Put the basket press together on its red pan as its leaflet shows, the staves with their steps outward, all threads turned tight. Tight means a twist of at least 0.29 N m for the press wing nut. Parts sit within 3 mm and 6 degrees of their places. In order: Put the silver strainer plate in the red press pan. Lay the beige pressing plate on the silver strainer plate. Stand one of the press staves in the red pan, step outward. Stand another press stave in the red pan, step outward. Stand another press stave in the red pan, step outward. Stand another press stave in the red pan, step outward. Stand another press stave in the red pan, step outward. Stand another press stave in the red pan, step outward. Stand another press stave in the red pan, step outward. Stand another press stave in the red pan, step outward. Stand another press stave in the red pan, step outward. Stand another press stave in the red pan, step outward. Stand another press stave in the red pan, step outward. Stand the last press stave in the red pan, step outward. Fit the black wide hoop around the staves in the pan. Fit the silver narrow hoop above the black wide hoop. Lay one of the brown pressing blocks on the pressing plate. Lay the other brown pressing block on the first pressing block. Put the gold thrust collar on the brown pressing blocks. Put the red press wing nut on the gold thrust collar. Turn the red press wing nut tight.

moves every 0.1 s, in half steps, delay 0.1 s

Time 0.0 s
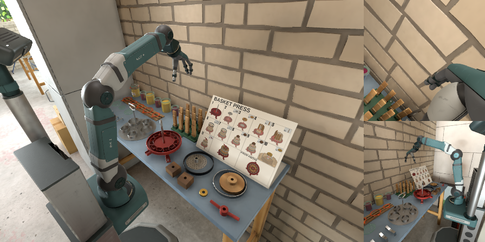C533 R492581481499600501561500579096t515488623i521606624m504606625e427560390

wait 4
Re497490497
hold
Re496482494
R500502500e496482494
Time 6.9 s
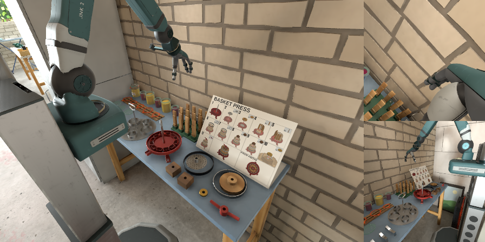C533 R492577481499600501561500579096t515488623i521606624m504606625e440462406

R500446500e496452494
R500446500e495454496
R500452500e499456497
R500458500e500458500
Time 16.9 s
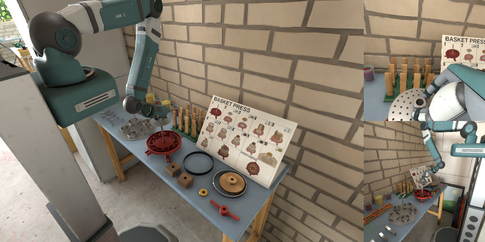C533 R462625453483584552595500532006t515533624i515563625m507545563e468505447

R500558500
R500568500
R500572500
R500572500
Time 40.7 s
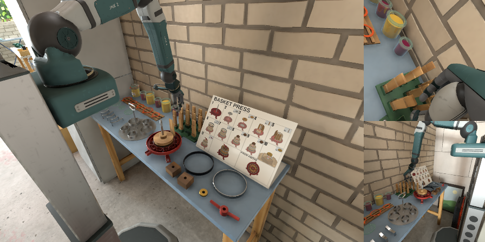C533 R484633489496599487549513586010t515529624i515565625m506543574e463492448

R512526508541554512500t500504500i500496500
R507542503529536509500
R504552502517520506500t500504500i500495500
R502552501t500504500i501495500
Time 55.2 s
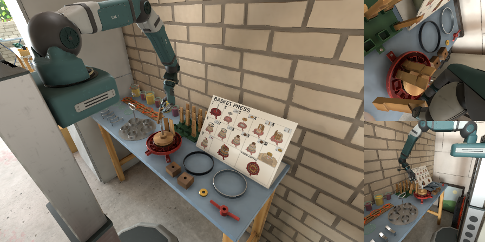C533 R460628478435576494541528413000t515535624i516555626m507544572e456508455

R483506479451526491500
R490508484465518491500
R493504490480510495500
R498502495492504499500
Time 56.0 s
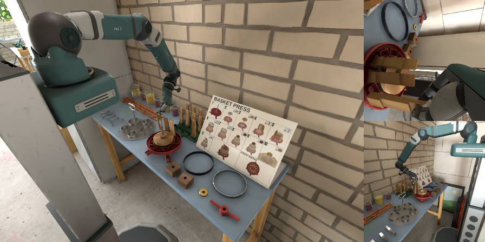C533 R457629474438576482528500404000t515535624i516555626m507544572e454521456

R505504489502504496500t501509498i501493498m500500497
R507506484505506494500i501492498
R507508479505508494500i501491497m500500497
R507508479502506495500t501508498m500500497
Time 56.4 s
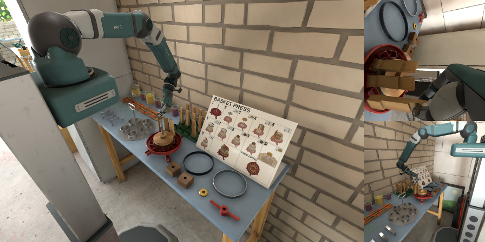C533 R459630471440579487524502403000t515536624i516555626m507544569e456517455

R504508482502504496500m500500497
R501504487501502498500m500500497
R501502494
Rm500500497
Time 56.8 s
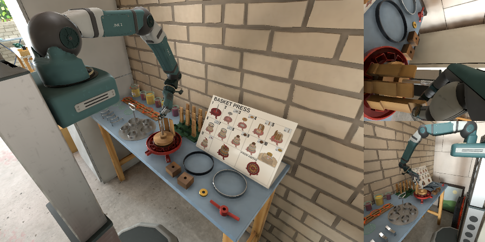C533 R459632469441580488522502402000t515536624i516554626m507544565e457516455

hold
hold
R503500499498500504500
R503502497498498505500
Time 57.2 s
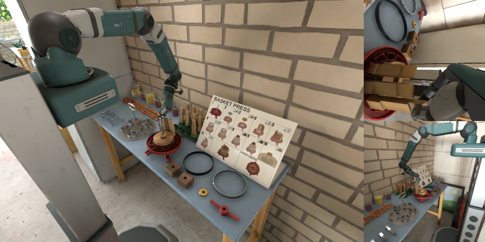C533 R459632469440579488522502402000t515536624i516554626m507544563e457516455

R505504498495498506500
R503504499496498505500
R502506501
R500508500499500502500
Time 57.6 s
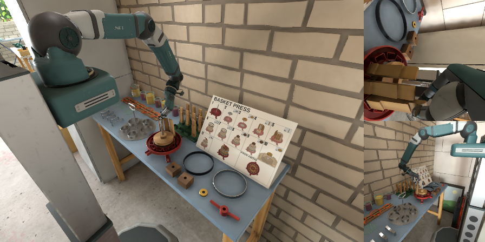C533 R460633468438577486523500403000t515536624i516554626m507544563e458520454

R501510498
R501510498
R500508500
hold
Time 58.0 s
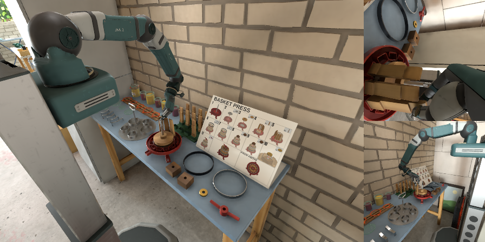C533 R460635468437576485523500403000t515536624i516554626m507544563e458523454

hold
hold
R497504501
R497508503500498500500
R494510504
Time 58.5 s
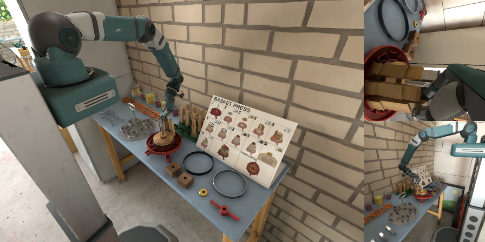C533 R460635468437577485523500403000t515536624i516554626m507544563e457524454

R494508504500498500500t501506498i501494498m500501500
R497508503t500502499i500498499m500501500
R499506502t500499500i500501500m500499500
Rt500497500i500503500m500499500
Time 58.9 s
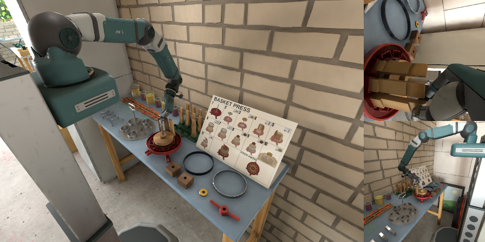C533 R459637469438576484524500403000t515535624i516555626m507545563e456526454

Rt500495500i499505500
Rt500491500i499511499m500501504
Rt500496500i499508500m500499504
Rm499499508
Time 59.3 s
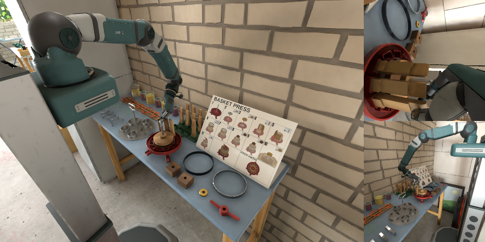C533 R459637469438577484524500403010t515529625i515563625m507544565e456526454

R501494498
R500474500i500499500m500500505
R504452500505498502500
R517440501523492508500m500500502
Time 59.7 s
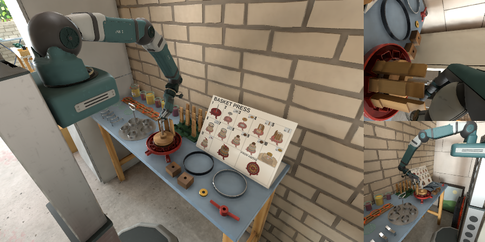C533 R459634469438577485524500403010t515529624i515565626m506543572e457520455

R535444500540484514500m500501502
R548466502555474514500
R556488503562464513500
R555502505565458507500
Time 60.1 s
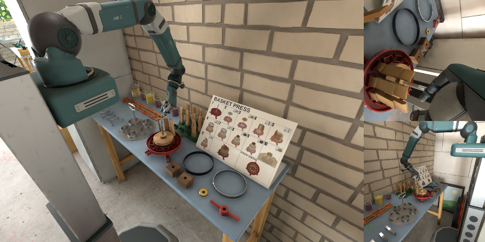C533 R466625470432573499536532412010t515529624i515565626m507544574e464501450

R555506505561454501500
R550508505559448496500
R549510504555446490500
R548512506552444482500
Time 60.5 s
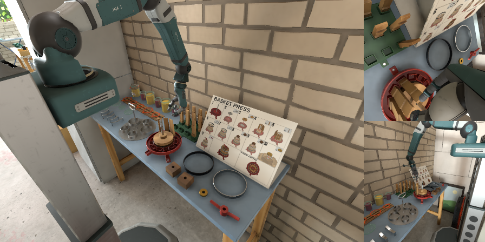C533 R478626471431572506560562450010t515529624i515565626m507544574e469492444

R547514504547442478500
R544516505541440472500
R542516504537440466500
R542512504534440463500
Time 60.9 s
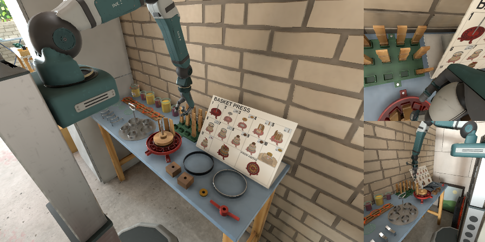C533 R488630471441581503581559500010t515529624i515565626m507544574e473489440

R540510503528440458500
R540508503523440453500
R539510502520442450500
R537518501517446448500
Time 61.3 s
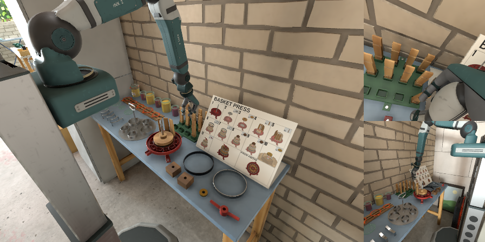C533 R497632472468595500584528546010t515529624i515564626m507544574e475490438

R530528501511454452500t500505500i500494500
R520544500507470466500
R511556500505484480500t500505500i501494500
R503556499501494492500t500505500i501496500
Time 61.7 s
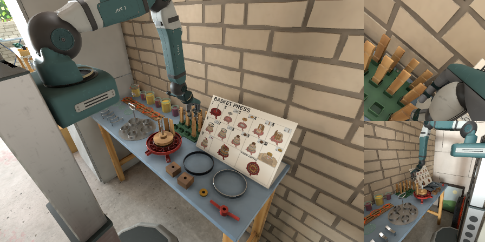C533 R504639472497600501572502569004t515533625i516560626m507544575e478501439

R500544500t500501499i500497499
R500524500t500502499i500497499m500500498
Ri500497499
Rt500502500
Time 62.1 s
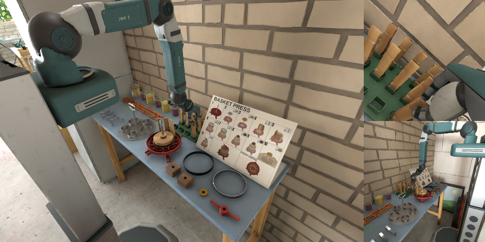C533 R504646472499600501571500570000t515535624i516556625m507544573e478506439

Rm500500499
R500494500
R500474500
R497452497498498499500
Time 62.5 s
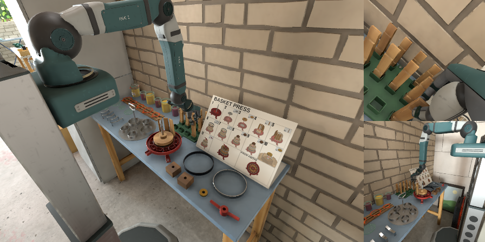C533 R504644472499600501571500570000t515535624i516556625m507544572e478505439

R488436488494488495500
R474434475488474488500
R457452459480458480500
R443474446475448473500
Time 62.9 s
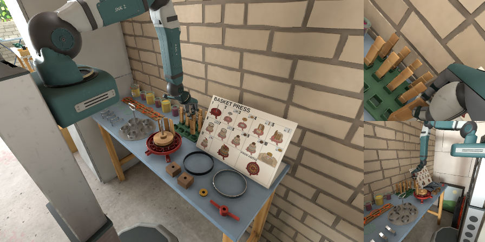C533 R500632467507600494559501581000t515535624i516556625m507544572e475492438

R436484438475442467500
R435484435480442462500
R432482432486446458500
R428486430489448456500
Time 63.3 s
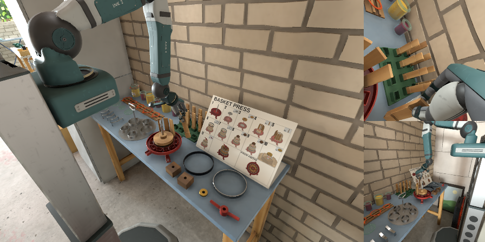C533 R487628454537592488523503597000t515535624i516556625m507544572e473490440

R424494430495452452500
R424504430501456450500
R427512429505460450500
R435518435508468453500
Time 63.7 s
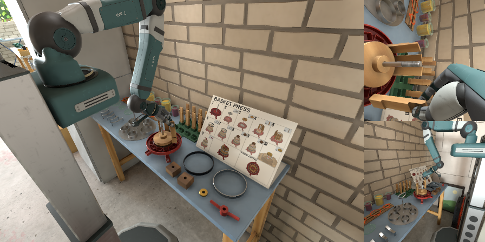C533 R473627440567574504492502600000t515535624i516556625m507544572e471509446

R449518448508476462500
R466516465507486475500
R481510483506494487500
hold
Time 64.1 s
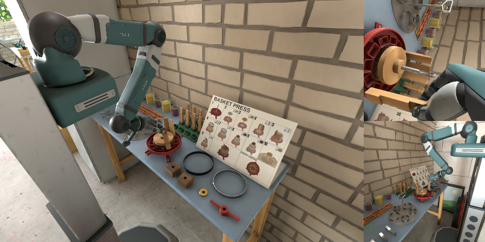C533 R466629433579559516480500598000t515535624i516556625m507544572e468530447

hold
hold
R498502504497500503500t500504499i500497500m500500499
R496502509495498506500t501508498i501494498m500500497
